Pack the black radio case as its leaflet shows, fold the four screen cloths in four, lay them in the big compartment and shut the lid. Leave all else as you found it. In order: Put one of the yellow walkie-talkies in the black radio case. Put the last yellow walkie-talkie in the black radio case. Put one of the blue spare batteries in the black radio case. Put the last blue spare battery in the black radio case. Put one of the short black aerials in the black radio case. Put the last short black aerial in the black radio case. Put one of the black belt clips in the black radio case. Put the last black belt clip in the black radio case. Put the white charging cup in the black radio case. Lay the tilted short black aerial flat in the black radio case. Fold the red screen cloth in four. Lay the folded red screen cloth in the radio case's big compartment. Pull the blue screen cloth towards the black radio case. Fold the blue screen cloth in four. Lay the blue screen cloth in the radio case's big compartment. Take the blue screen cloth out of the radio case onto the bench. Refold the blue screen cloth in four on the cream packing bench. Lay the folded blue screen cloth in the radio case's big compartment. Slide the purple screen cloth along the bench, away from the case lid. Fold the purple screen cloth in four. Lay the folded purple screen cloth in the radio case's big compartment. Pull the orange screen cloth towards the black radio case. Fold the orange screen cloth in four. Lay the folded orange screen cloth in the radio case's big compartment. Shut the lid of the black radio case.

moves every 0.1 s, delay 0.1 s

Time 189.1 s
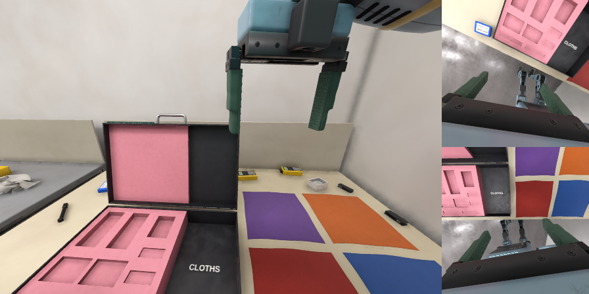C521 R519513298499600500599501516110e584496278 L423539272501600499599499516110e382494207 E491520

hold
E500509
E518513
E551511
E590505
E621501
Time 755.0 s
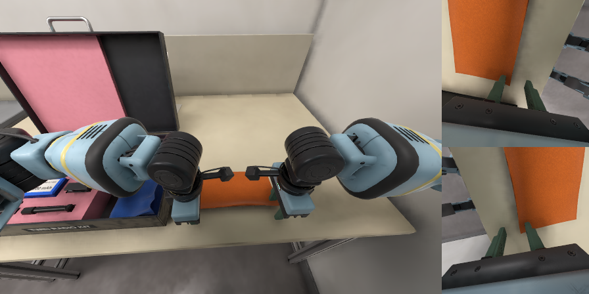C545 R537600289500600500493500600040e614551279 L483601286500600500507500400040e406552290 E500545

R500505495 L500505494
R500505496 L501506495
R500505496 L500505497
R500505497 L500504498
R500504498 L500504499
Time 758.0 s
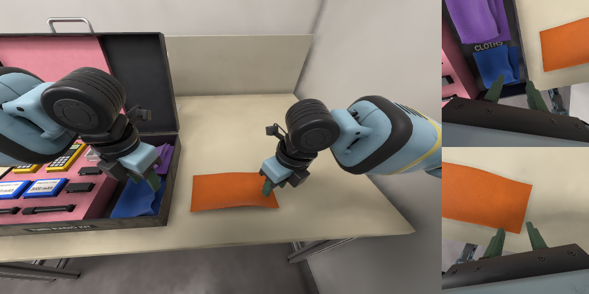C545 R536593301497600500589503545046e612547281 L454580296500600500595500468046e380540274 E500545

R499503506500517501500e498501501 L480498506500483500500e488496486
R499503507500516501500 L480498506500484500500
R500504506499515500500 L482499506500485500500
R500503505499513500500 L484499505500486500500
R499503504500511500500 L487499504500489500500
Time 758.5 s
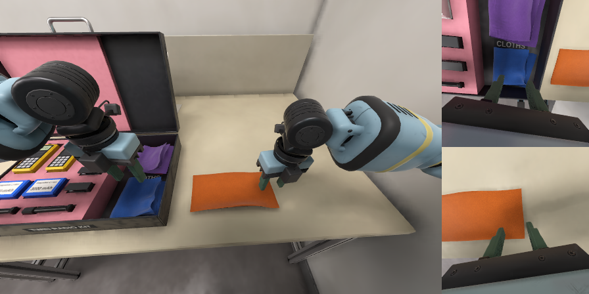C545 R536595304496600500599504516046e611548281 L443579299500600500600500497046e374540267 E500545

R499502503500508501500 L491499503500493500500
R500501502 L495499502500496500500
R501500501500501500500
hold
hold
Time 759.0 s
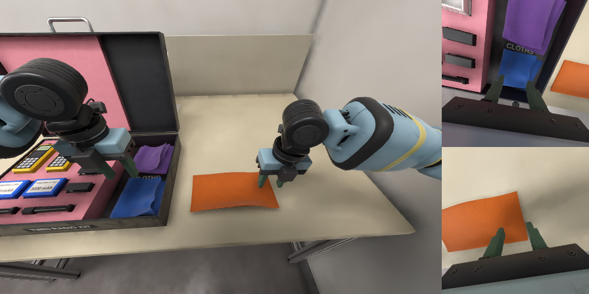C545 R535596305496600500600504506046e611549281 L440579300500600500600500507046e372540266 E500545

R499503501500499500500
R499507501
R500512501500499500500
R500515501500499500500
R500513501500499500500
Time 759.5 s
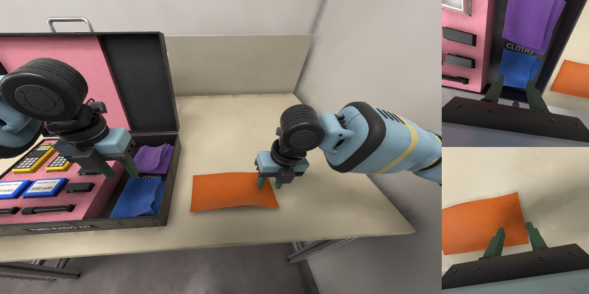C545 R535600306496600500600504508046e611551281 L440579300500600500600500507046e372540266 E500545

R500508500
R500504500
hold
hold
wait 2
R500502500
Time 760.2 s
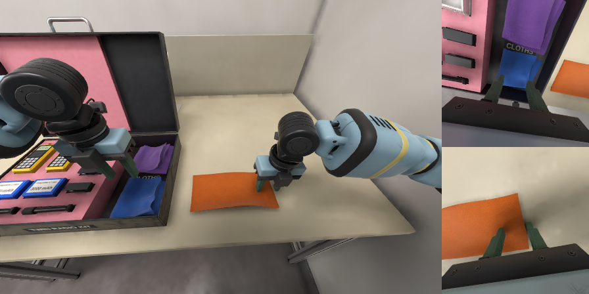C545 R535603306496600500600504508046e611552281 L440579300500600500600500507046e372540266 E500545

R500503500
R500503500
R499503500
R499503500
R500503500
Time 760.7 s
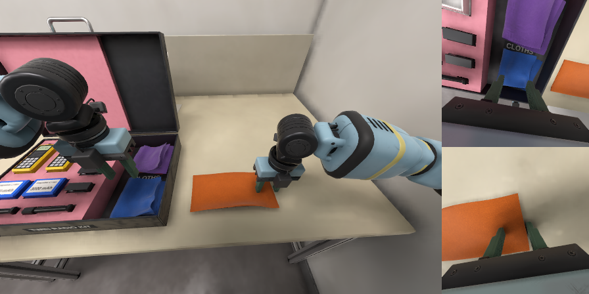C545 R535604306496600500600505508046e611553281 L440579300500600500600500507046e372540266 E500545

R500503500
R500504500500500500495
hold
R498503500
hold
R498502500500500501494
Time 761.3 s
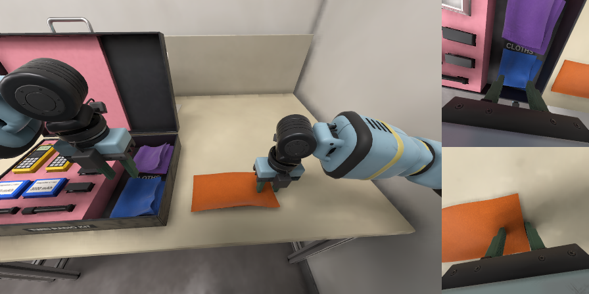C545 R535604306497600500600503508041e611553281 L440579300500600500600500507046e372540266 E500545

hold
R499503500 L500500500
hold
R499503500500500501494
hold
hold
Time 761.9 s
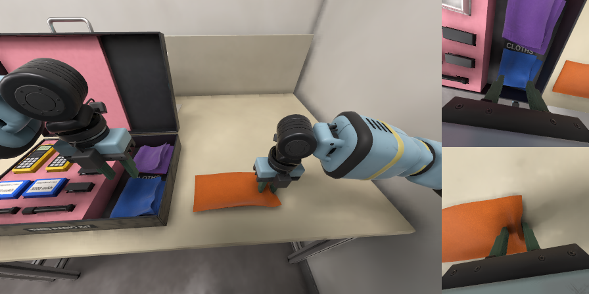C545 R535604306496600500600504508030e611553281 L440579300500600500600500507046e372540266 E500545

hold
R499502500500500500494
hold
R500503500
hold
R500503500500500500496
